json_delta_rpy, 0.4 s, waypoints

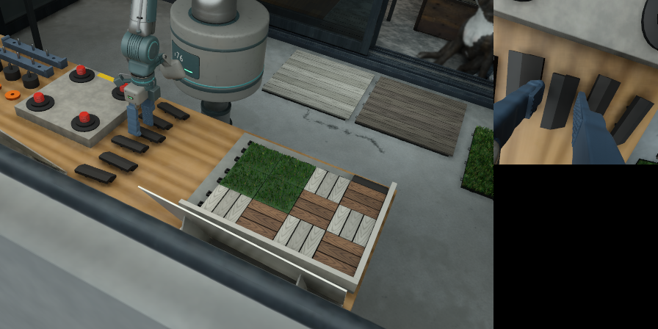R 447 176 33, -1 0 -100, -95 -31 1, 49. Base. Camera 1064 1111 919, -55 -48 -68, -71 70 8

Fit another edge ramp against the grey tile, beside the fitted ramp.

{"arm": {"position": {"x": 0.9, "y": -1.9, "z": -17.5}, "rotation": {"roll": 0.3, "pitch": -0.2, "yaw": 0.0}}, "base": {"forward": 0.0, "left": -0.1, "turn_left": 0.0}}
